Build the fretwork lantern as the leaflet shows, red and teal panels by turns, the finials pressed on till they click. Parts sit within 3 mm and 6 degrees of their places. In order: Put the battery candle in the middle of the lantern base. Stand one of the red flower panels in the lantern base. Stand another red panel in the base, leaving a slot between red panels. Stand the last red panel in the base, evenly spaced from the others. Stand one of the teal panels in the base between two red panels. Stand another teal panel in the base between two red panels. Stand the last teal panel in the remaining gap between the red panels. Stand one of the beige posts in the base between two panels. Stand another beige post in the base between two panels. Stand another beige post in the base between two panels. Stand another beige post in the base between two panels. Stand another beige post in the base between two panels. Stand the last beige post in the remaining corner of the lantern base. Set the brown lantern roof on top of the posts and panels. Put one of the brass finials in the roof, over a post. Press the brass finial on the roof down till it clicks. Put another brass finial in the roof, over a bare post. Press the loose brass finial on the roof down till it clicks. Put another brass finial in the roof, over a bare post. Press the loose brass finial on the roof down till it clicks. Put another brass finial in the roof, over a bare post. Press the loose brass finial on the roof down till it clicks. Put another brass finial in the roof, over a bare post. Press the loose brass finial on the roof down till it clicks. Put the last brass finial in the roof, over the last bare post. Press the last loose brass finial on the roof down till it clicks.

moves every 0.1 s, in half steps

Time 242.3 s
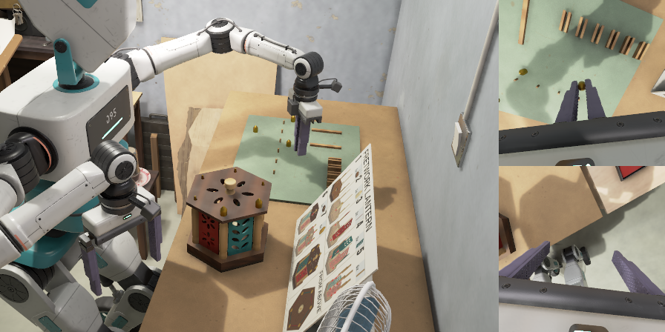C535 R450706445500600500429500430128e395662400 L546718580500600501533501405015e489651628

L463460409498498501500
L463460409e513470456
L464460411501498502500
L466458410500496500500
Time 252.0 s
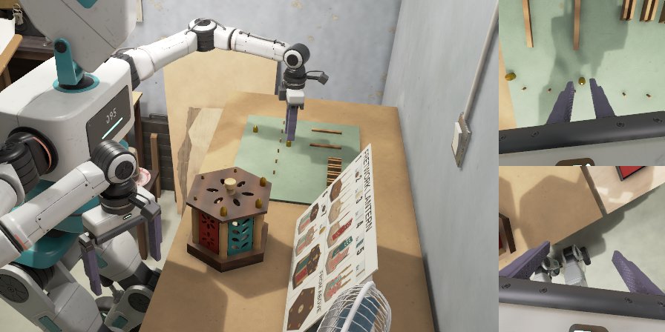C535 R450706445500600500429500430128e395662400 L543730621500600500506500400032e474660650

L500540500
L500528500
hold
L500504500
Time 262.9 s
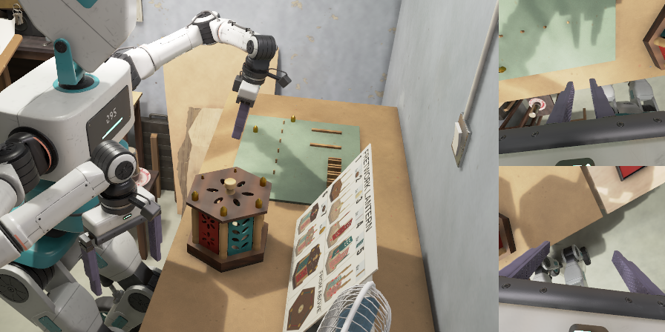C535 R450706445500600500429500430128e395662400 L503706586479598504482500402032e477653645

L525528600502502506500
L526530601503502507500
L526530601503502507500e470514527
L526528601502502506500e476510520
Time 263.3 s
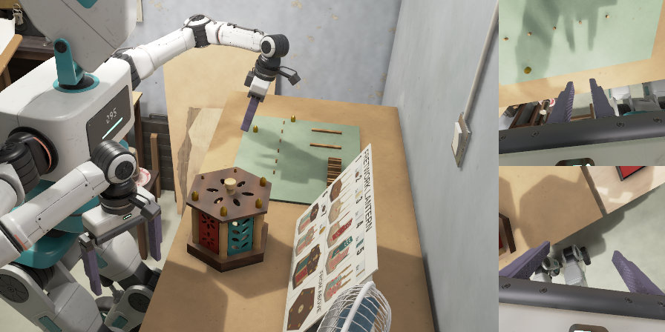C535 R450706445500600500429500430128e395662400 L509712608473596505481500402032e470658653

L526526601504502505500e480512516
L526528601504502505500e487512511
L525530600502502506500e495506504
L524528590502502506500e502504499
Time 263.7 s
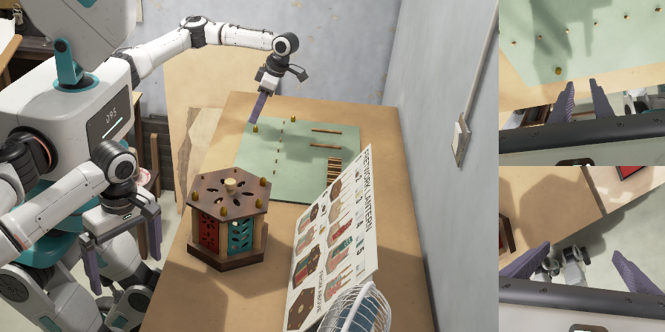C535 R450706445500600500429500430128e395662400 L514719630469595506480500402032e467660656

L522524575503502503500
L515522550
L508518527503500501500
L506510510
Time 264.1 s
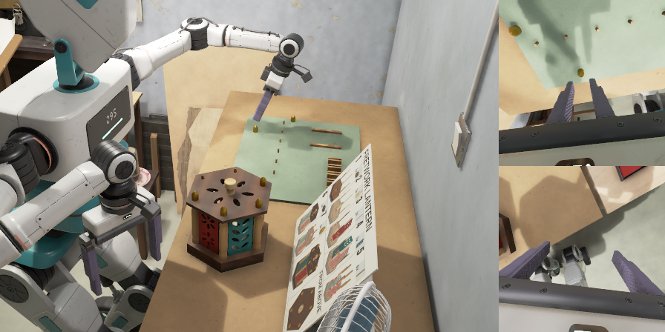C535 R450706445500600500429500430128e395662400 L518724642466594507479500402032e468661655

hold
hold
hold
L500500500
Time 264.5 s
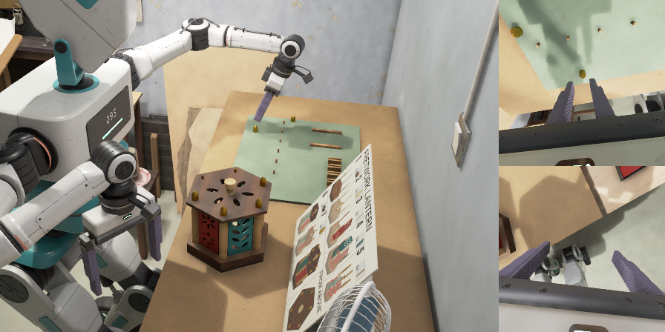C535 R450706445500600500429500430128e395662400 L518724642466594508479501402032e468661655

L498502501
L495510498
L492522495499500498500
L493538498
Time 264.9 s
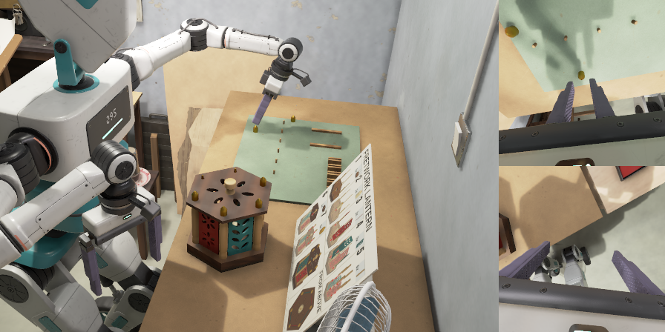C535 R450706445500600500429500430128e395662400 L517727641467594508479501402032e467662656

L496550501
L500544500
L502528499
L500512500
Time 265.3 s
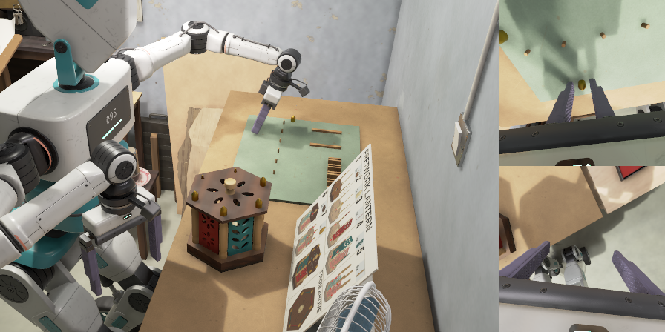C535 R450706445500600500429500430128e395662400 L517735642467594508479501402032e467664656

hold
L500500500
L500500500500500500468
hold
L500500500
hold
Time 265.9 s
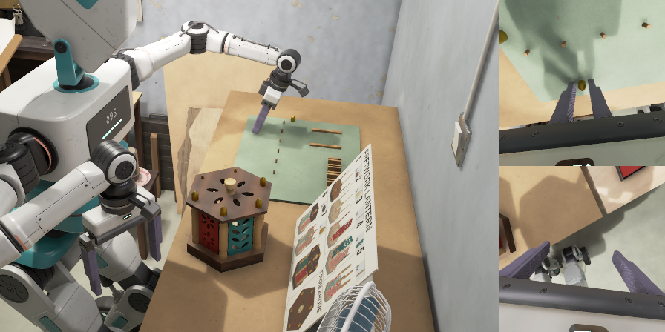C535 R450706445500600500429500430128e395662400 L517736642467594508479501402016e467664656

hold
hold
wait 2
L500476500
L500452494
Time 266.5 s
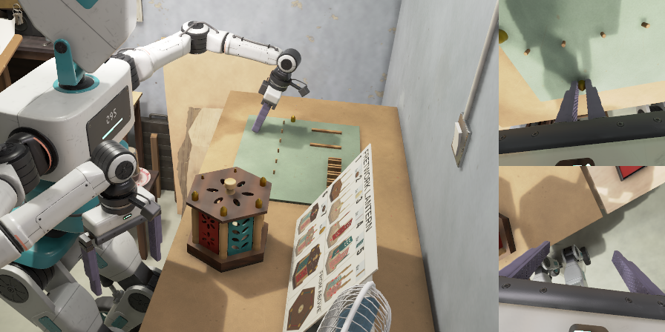C535 R450706445500600500429500430128e395662400 L517735642467594508479501402015e467664656

L497442465
L494442434500498500500
L491450409
L489460397e524480480
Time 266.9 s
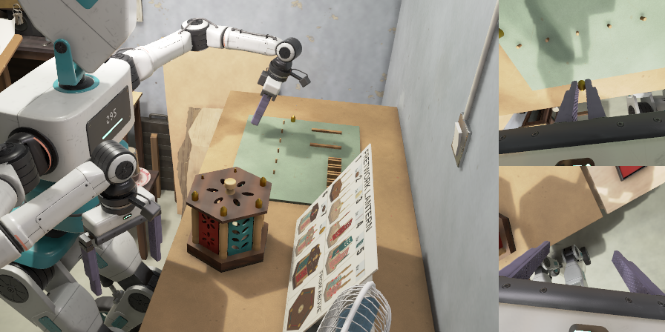C535 R450706445500600500429500430128e395662400 L515722629468594508480501402015e468661655

L489464393499498503500e530478473
L489466393e537480467
L489466393498496501500e538484464
L489466393e538478460
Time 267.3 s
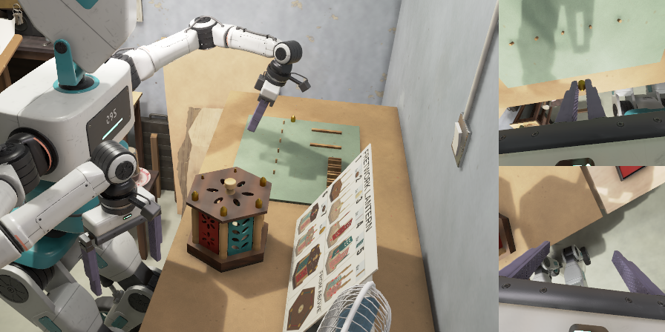C535 R450706445500600500429500430128e395662400 L512715609467594508481501402015e476657647

L489466393498498501500
L489466393498498501500
L489466393498498501500
L489466393498498501500e532458438
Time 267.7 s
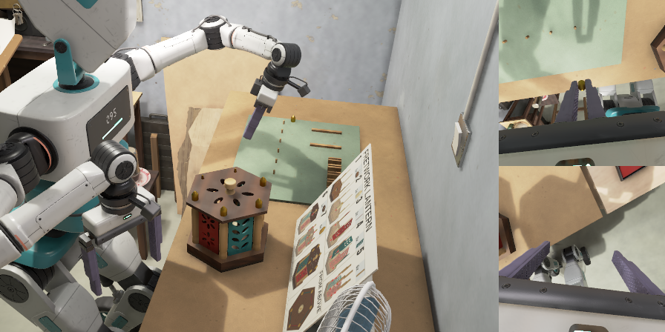C535 R450706445500600500429500430128e395662400 L509706582467594507483501401015e484652636

L489466393498496501500e529450431
L490466395
L490466395
L489466393498498501500
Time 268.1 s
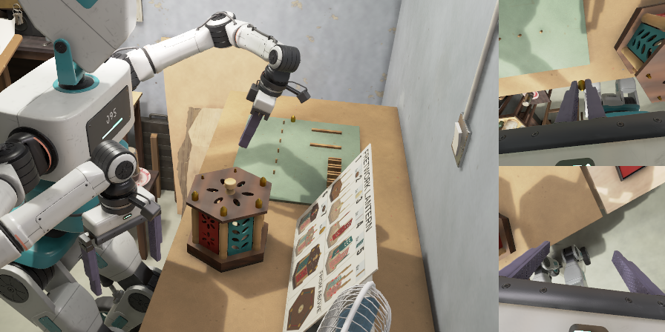C535 R450706445500600500429500430128e395662400 L506699559466594506485501401015e491643619

L489466393
L488468395499498498500e512474414
L489476404499498498500e507478418
L492484417e504488428
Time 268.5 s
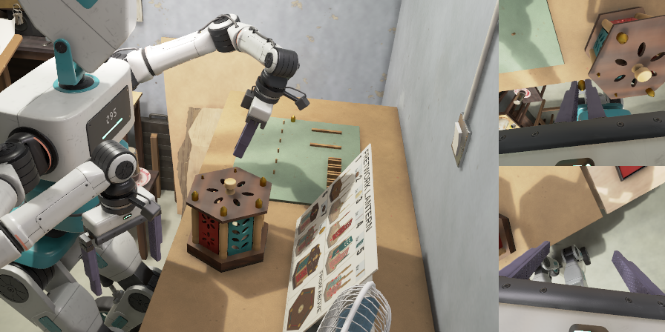C535 R450706445500600500429500430128e395662400 L503692537467594506486501401015e493639600

L495504448498498501500e503500458
L498518479
L500516496
hold
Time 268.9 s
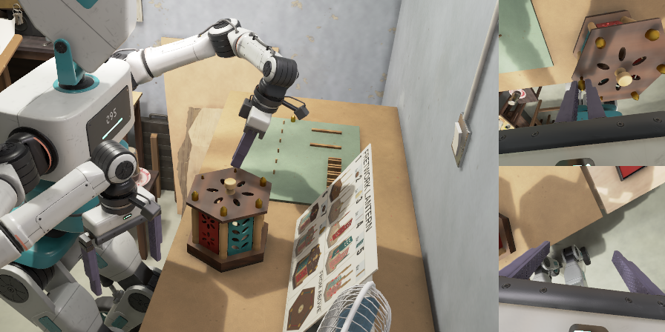C535 R450706445500600500429500430128e395662400 L502694529466594505487501401015e494639594

hold
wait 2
L500502500
L500504500
L498506501
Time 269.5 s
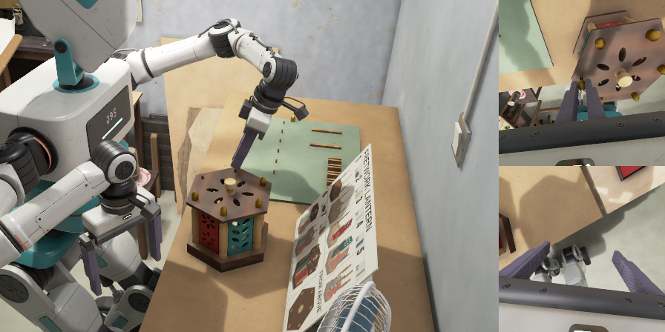C535 R450706445500600500429500430128e395662400 L502694529466594505487501401015e494640594

L498508501
L500510500
L500510500
L500510500
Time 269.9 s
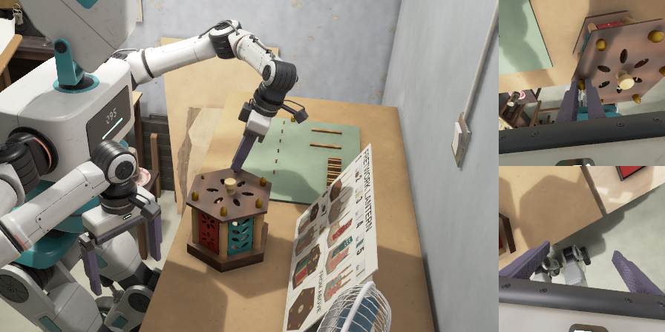C535 R450706445500600500429500430128e395662400 L502696529466594505487500401015e494640595

L501510502
L501510502
L500508500
hold
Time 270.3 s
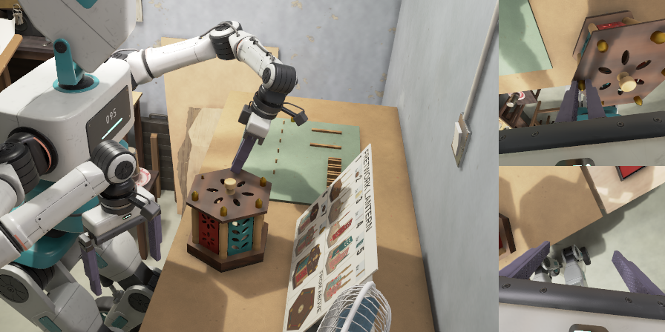C535 R450706445500600500429500430128e395662400 L502698530466594505487500401015e495641595

hold
L500500500
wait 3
L500500500500500500510
L500500500500500500506
hold
hold
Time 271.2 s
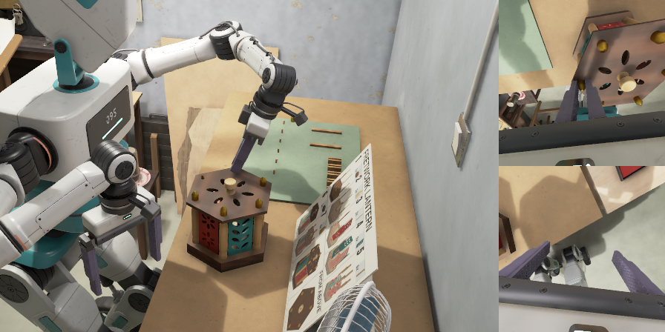C535 R450706445500600500429500430128e395662400 L502698530466594505487501401025e495641595

hold
hold
L500496500
L500482500
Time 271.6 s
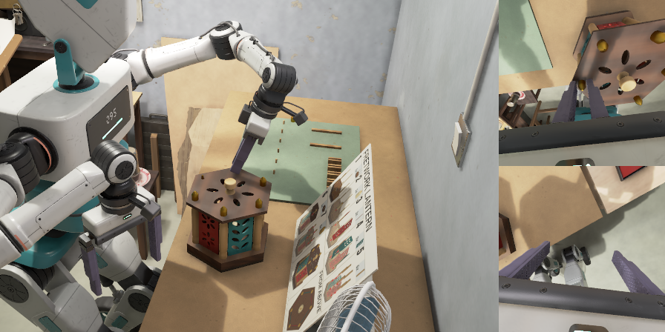C535 R450706445500600500429500430128e395662400 L502697530466594505487501401021e495641595

L500472500
L499472498
L499480498
hold
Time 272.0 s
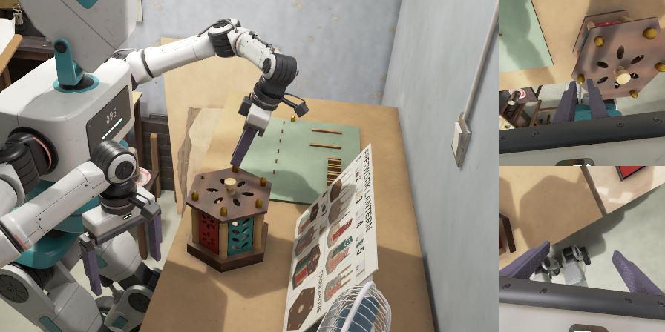C535 R450706445500600500429500430128e395662400 L502692529467594505487500401021e494639594

hold
L500500500500500500479
hold
hold
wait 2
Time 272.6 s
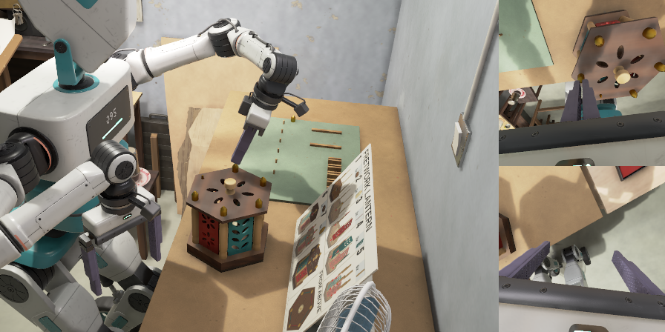C535 R450706445500600500429500430128e395662400 L502692529466594505487500401000e494639594

hold
hold
L500506500
L500514500
L501518502
